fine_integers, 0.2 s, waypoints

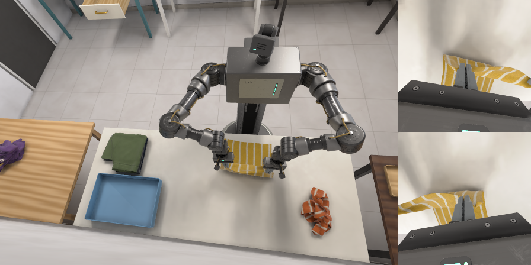R 483 -158 1003, 18 17 -97, -2 -98 -17, 2. L 499 76 1004, 17 -18 -97, -2 -98 18, 2. Base. Camera 859 -123 2270, -41 -16 -90, -11 99 -12
48261,-15836,100324,-29585,522,-2619,224,49863,7588,100369,29521,-58,2576,205,0,0,0

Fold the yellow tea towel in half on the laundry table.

45681,-15642,99407,-29581,522,-2601,0,47282,7683,99454,29516,-50,2571,0,24,0,2
